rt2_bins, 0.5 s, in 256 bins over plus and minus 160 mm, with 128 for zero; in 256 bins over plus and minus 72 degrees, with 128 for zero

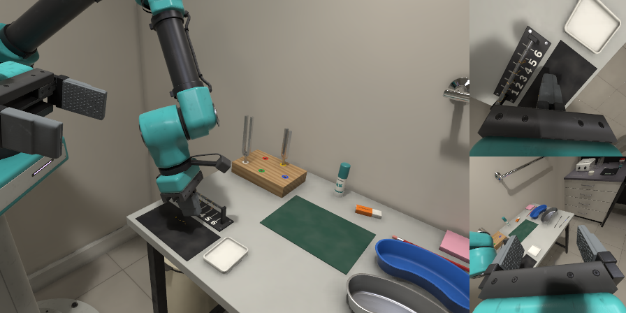R 495 -224 339, 97 4 -23, 4 -100 0, 94. L 574 6 46, 31 -6 -95, -21 -98 -1, 0. Camera 700 -536 480, -6 88 -47, 99 10 6

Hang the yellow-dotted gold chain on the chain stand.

0 128 128 128 128 128 128 0 128 125 118 127 128 116 254
